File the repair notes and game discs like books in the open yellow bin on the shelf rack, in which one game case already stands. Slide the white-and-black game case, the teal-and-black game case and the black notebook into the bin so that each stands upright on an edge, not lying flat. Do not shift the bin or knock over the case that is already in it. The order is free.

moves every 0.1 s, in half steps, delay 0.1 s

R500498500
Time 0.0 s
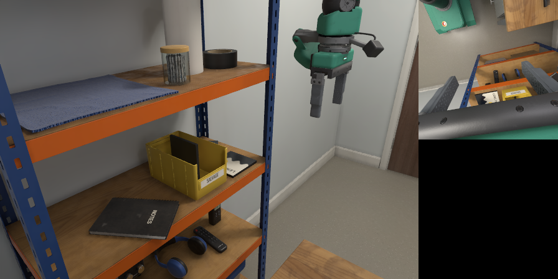C524 R565559415501600500432501426110e614457414

R494506510505496504500
R483516525511490509500
R471526538520486510500
R465530546529484508500
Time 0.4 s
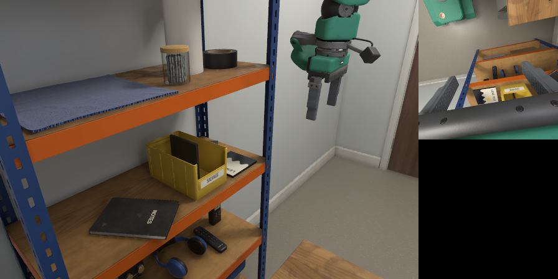C524 R562563420496600508437504422110e612459412

R467532549533484505500
R465532548533484503500
R464534550532484500500
R464534550533484499500
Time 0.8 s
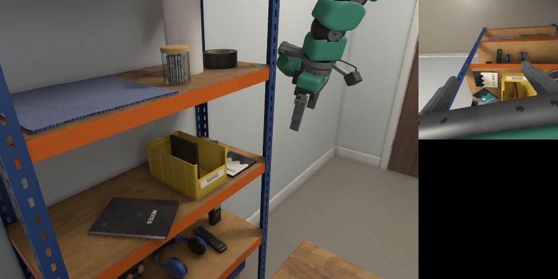C524 R554571430493595530447522418110e604469403

R467532549533484499500
R467534547534484497500
R466534551535486495500
R464530550535486495500
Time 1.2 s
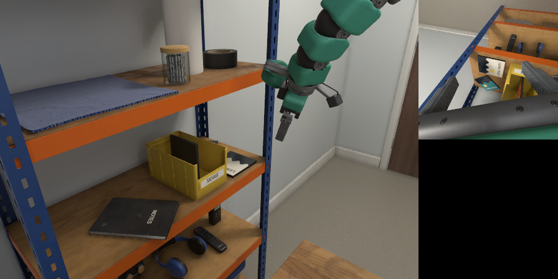C524 R547579441492585552458544421110e596482395

R464532550533484494500
R466534551533482494500
R467532553531480493500
R468532552528478494500
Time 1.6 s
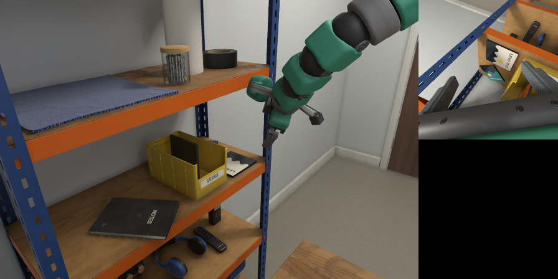C524 R539586452488571569471564429110e590499393

R465532553528476494500
R466530555528474494500e487568516
R468532556526474496500e484556522
R469532552522472498500e488556523
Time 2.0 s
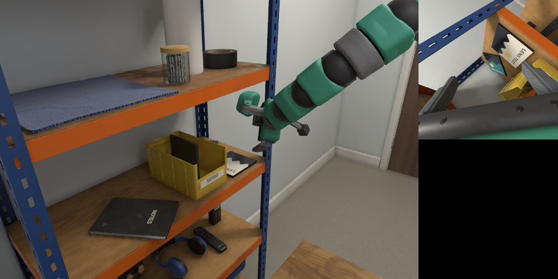C524 R531594464478557579486579440110e586513397

R469528552520470498500e497552527
R469528552520468500500e500554532
R468530550517466501500e505558539
R473528549517466501500e508556542
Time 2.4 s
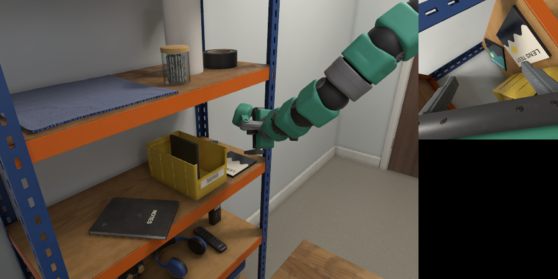C524 R524601476460545580500587450110e586525405

R473526549516466502500e506550548
R471528549516466504500e500548556
R473528549516468504500e498548566
R474530548516468504500e501548576
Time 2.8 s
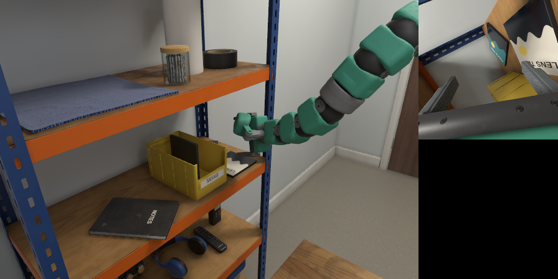C524 R518607487441535573509592463110e585535417

R476526542513470505500e502544579
R479522535511474505500e503540575
R487516521507482503500e503526551
hold
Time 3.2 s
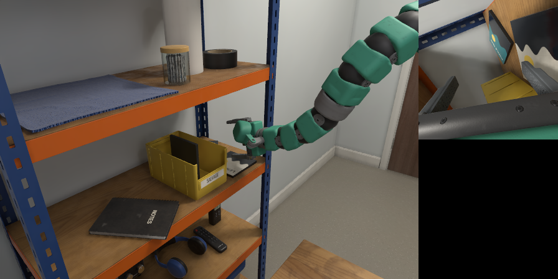C524 R513613494428527564512595472110e585543431

R499496502
hold
hold
hold
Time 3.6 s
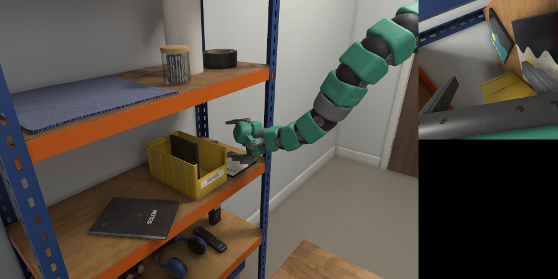C524 R513612494427527563512596473110e585543432

hold
R503494499
hold
hold
hold
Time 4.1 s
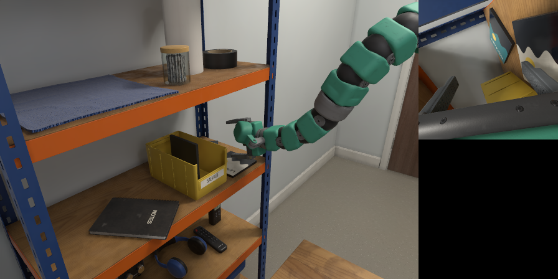C524 R513612494427527563512595473110e586542432

R499512497
R497526497499500502500e481520514
R499530497e479520513
R502524496e485518511
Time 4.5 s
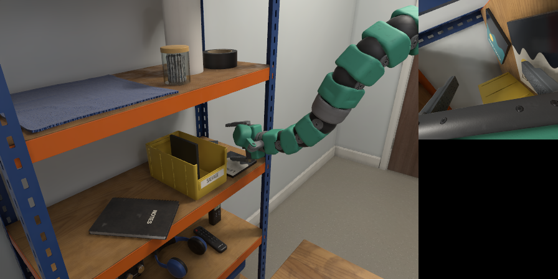C524 R513617494427527563511595472110e583545434

R501508498
R500504500500500500500
hold
hold
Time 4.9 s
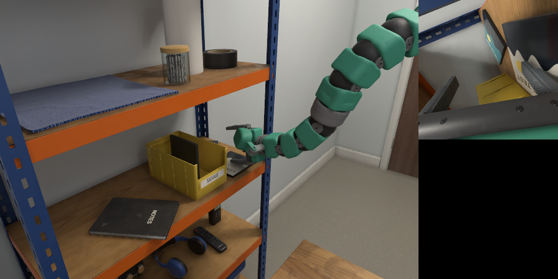C524 R513617494427526563510596473109e582546434

R514504488501502498500e493500480
R528504475501504498500e490496457
R540504462502508496500
R549504460502510494500
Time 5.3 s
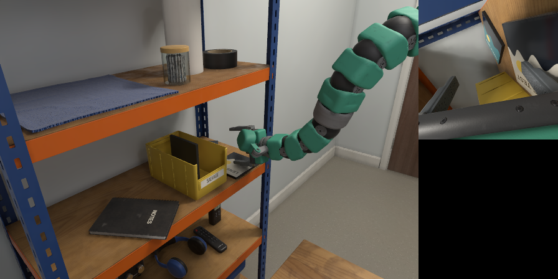C524 R518617490428525565510596474109e582546426

R543504459502510496500
R534504471502508496500
R518504482
hold
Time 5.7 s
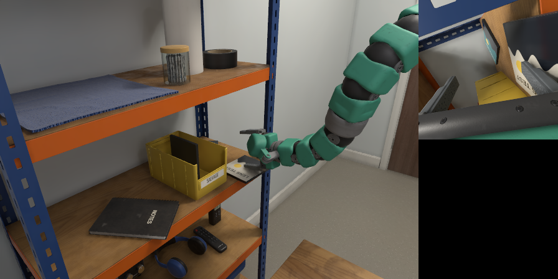C524 R525617483431525569510596476109e583546415

hold
hold
R505484498
R510470496498500499491
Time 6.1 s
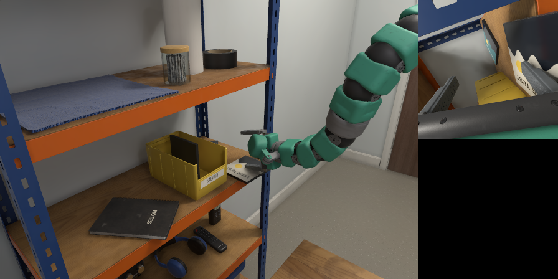C524 R526617483432525569511596475110e584545414

R525476491502500501500
R544496488504498500473e516512466
R568512483508496501500e520536456
R584518476512494503487e529558445
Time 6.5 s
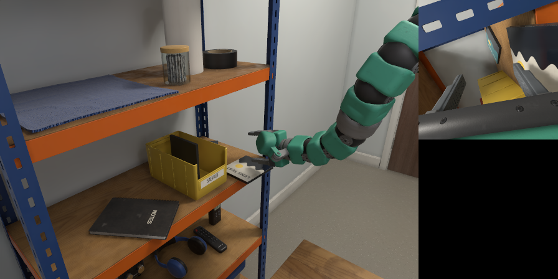C524 R535615480430523567511597478083e589548405

R581522477513496501500
R566530482512496503488
R541548489510498502500
R520562493510498502491
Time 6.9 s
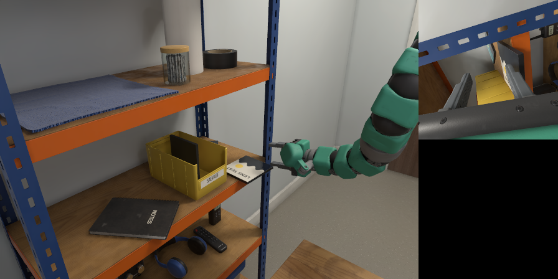C524 R549623476426517566511599487058e594562398

R504562500507498503500
R493552506505498504491
R479532519507498505500
R467516527508498508492
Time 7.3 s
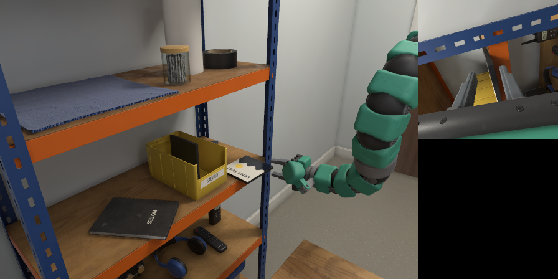C524 R547634478426511566508599492040e590572409

R465506533508498508500
R469502528506498507500
R480498518
hold
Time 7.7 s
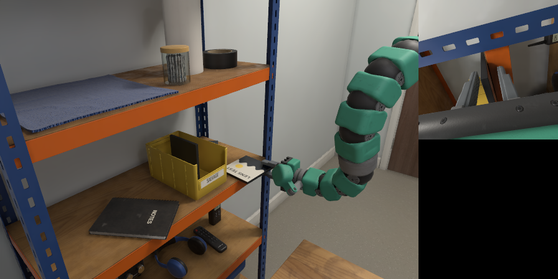C524 R541635484425505566503600496032e587574421

hold
hold
R500496500500500500468
hold
hold
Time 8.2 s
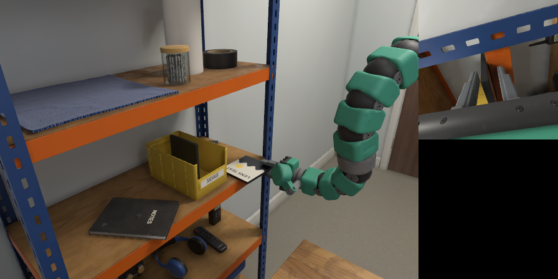C524 R541635484425505566503600496032e587574421

R503498499
hold
R503506499
R503500499
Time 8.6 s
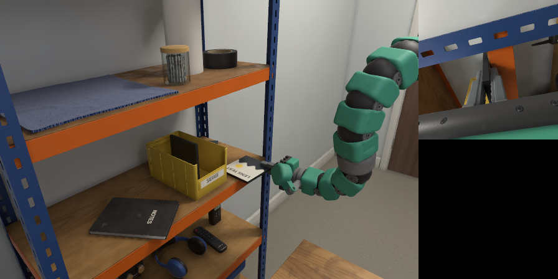C524 R541634484425502566501600498010e587575422

R503480497498500495500
R504454495501500492500
R499436497511500489500
R493436501518502484500e494448467
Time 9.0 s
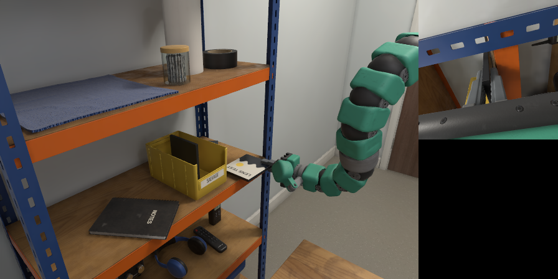C524 R541628483424506565507600499010e588567415

R484430502526502474500
R481420503534502466500
R479416504538500462500
R477414503538500462500
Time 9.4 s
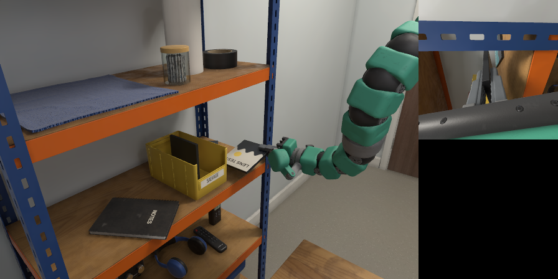C524 R538613484426508567528594520010e588553409

R479412504538498462500
R481414503537498459500
R482414501538498462500e503424488
R485418494539496464500
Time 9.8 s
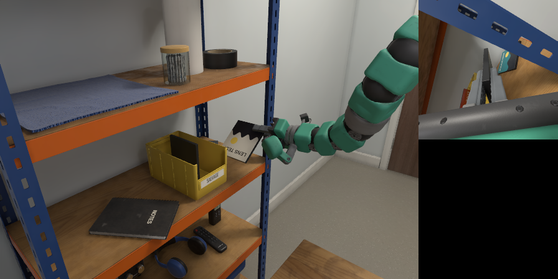C524 R533595485428511568554571545010e590537405

R491422490541494465500e514446478
R492424482542492466500
R491430475541492469500
R486438466539492473500
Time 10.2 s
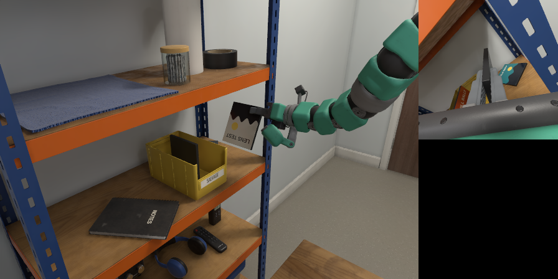C524 R531579483427510568566537565010e595527398

R468444458535494478500
R446456453527496481500e486456492
R425474447520496484500
R411484443511496489500
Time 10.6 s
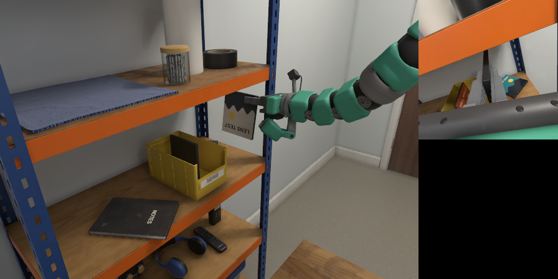C524 R522568473426506567568508573010e594519395

R404492440506496492500
R404496445502498494500
R417496455500498496500
R437496465
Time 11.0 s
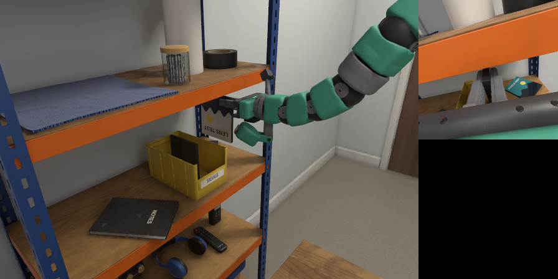C524 R501567462428508568569502573010e584516398

R467496480
hold
hold
hold
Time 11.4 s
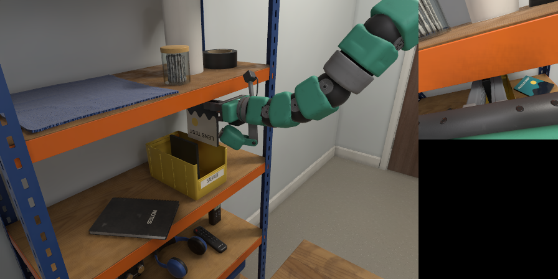C524 R495567458426509567568501574010e582516399

R503494477500502504500
R505492457500504506500
R495494459
R485498479499502502500
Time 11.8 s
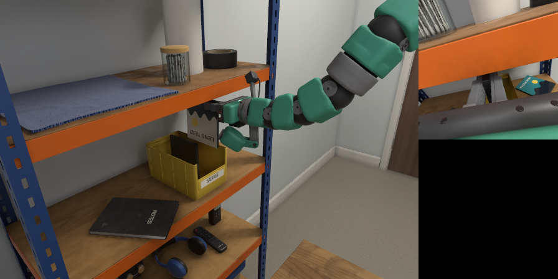C524 R495566452427507568569503573010e582516394

R470500494500500500500
R462502504502498496500
R461510510502496494500
R468516508
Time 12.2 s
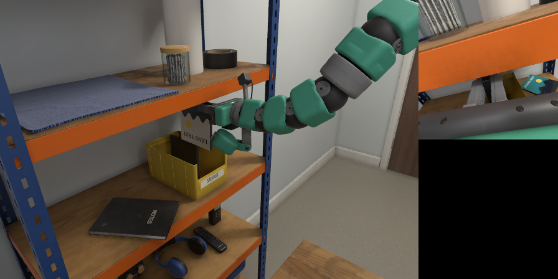C524 R488567452428508569569502572010e577518399

R480526507502496496500
R490540502
R497560501
R498578499502500501500
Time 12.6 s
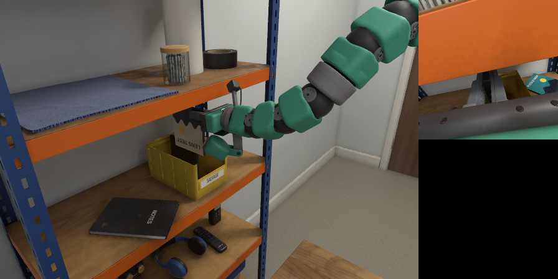C524 R484575453427509568568500573010e573526402

R500582500
R503584499
R503574499e484564513
R503568499
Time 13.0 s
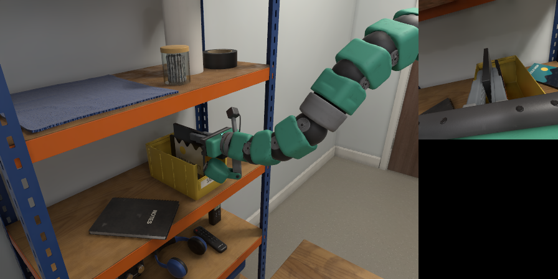C524 R484593453428508568569500573010e570542405

R500550500
R501534498
R503516499
hold
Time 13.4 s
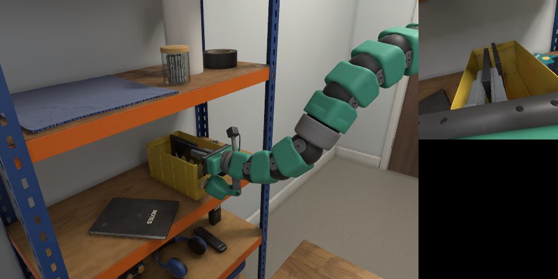C524 R484604453427509568568500573010e569549407

hold
hold
R502500501500500500510
R502500501500500500509
hold
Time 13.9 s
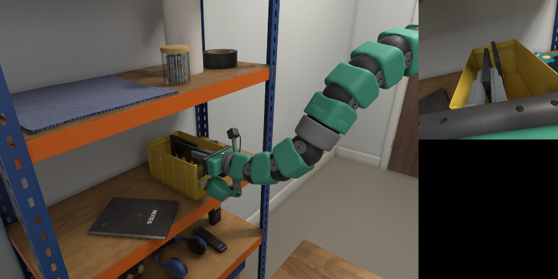C524 R484604453427509568568500573018e569549407

hold
R514494486
R536492465
R551488456
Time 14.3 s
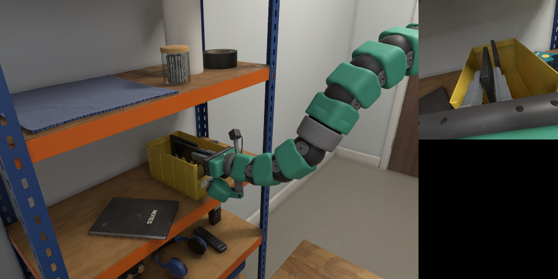C524 R488604449427509567568500574019e571548403

R552486463497504503500
R547484481490508509507
R540474508480512516500
R538468533471516523516
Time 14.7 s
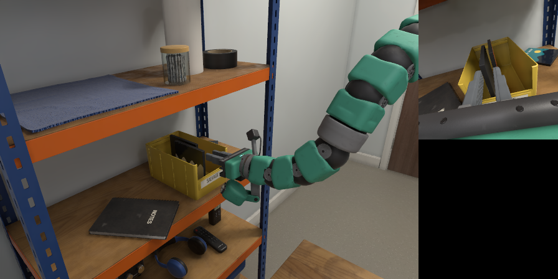C524 R498600446429510569570510571026e577542394

R546462550464522528500
R548460561459524535509
R539464568458526539500
R524476577460526540509
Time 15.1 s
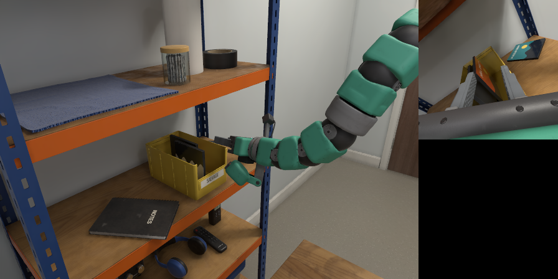C524 R507593458438515577573546551044e581533395

R509486582460526540500
R497496590462524540508
R481504596463524541500
R473510601465524542509e465508598
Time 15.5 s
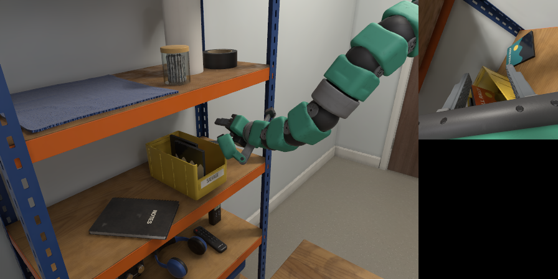C524 R506592478448521583561577519061e576531411

R468514604467522543500e464514602
R467518601467522543510e472524603
R469524600467522543500
R469528595468522545511
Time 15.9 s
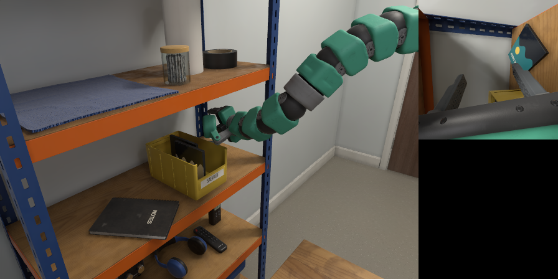C524 R499597500457527586533594487080e569536433

R471534594468522545500
R470538592468522545511
R473544591468522545500
R476546583472520540508
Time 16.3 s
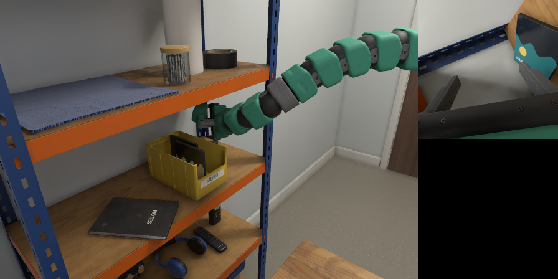C524 R492607521464535587495592461102e565549453

R481538572478518536500
R486526544487512525500
R493512517495502511500
R499500502
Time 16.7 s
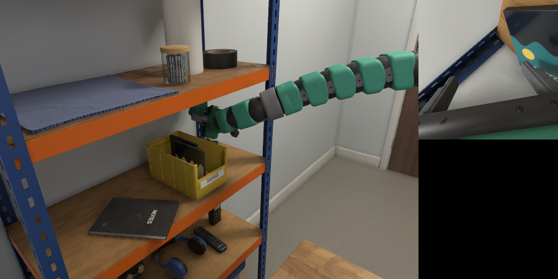C524 R489613532467539586474584452110e564561461

hold
hold
hold
hold
R499498497
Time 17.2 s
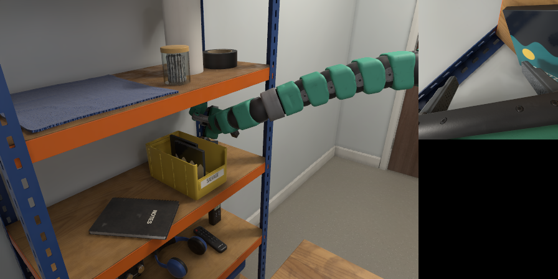C524 R489613532466539586475584452110e565561461

hold
hold
hold
R504514495
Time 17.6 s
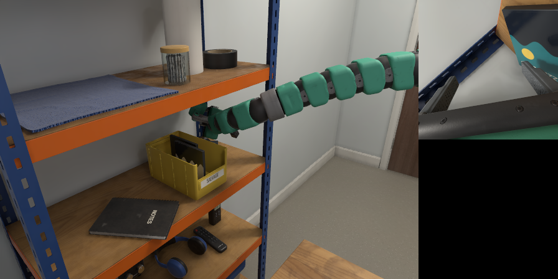C524 R489613532466539586475584452110e565561461

R506530492e497518492
R505534493e490516487
R504524495
R503510499
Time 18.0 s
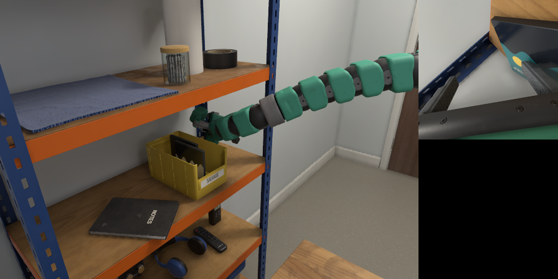C524 R490619531466538586475584452109e564565459

R503508499
hold
hold
R520506482496500494500
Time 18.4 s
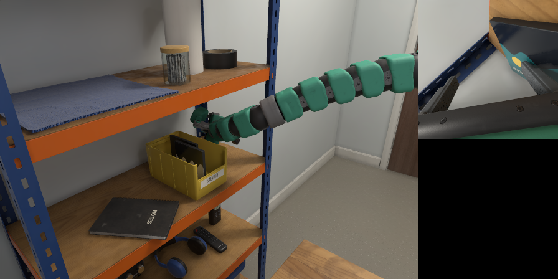C524 R490619531465538586474584452109e564565459

R541504463495500491500
R559504451494500489500
R566504445493500486500
R570504441494500484500
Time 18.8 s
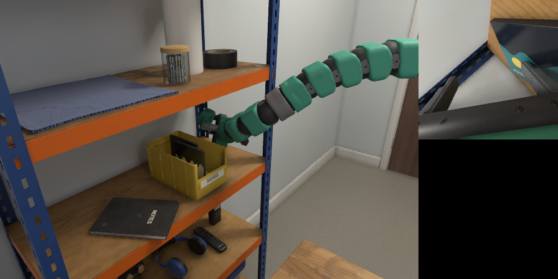C524 R501619521466543584480584449109e567550454

R569504438494500484500
R566506435493502486500
R565506434493502486500
R562506430491502485500
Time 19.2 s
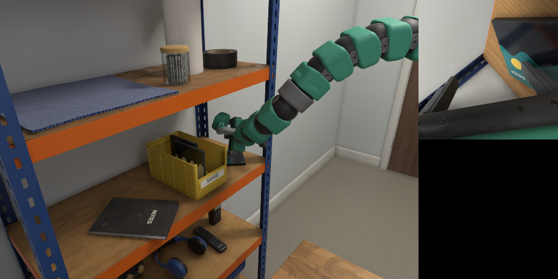C524 R515619507469549582488583446108e571539441

R557506431491502485500
R548506438495500487500
R537504453496500490500
R522504472
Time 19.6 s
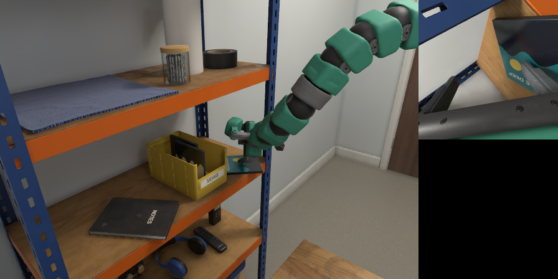C524 R525620494472555579495581442109e574533428

hold
hold
hold
R504484495e493486495
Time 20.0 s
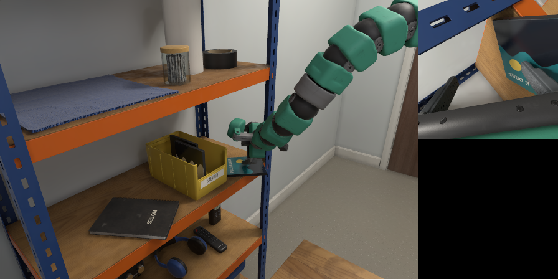C524 R526620493473555579495581442109e574532427

R506468492501500498494e497472486
R512470481508502497500e500484470
R521488465516502498486
R533502442523502497500
